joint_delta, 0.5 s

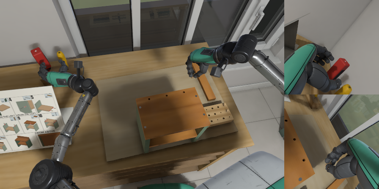R joints 89 35 -60 97 80 -82 14, 525 -50 281, -1 0 -100, 71 70 -1, 1, tips 15 38 124, 24 52 125, 6 55 125, -10 41 65, -22 39 58. L joints 54 54 -49 85 -17 -83 162, 645 522 227, 89 40 -21, 38 -92 -13, 52, tips 15 -13 124, 21 -80 125, 4 -81 125, -13 -81 121, -27 -82 109. Torso joints 277. Base. Camera 98 175 880, 50 -3 -87, -6 -100 1

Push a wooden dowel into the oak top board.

R545361472480449479618499t500501500i500500500m500499500r500500500l500500500 L500500500500500501501501t500500500i500500500m500500500r500500500l500500500
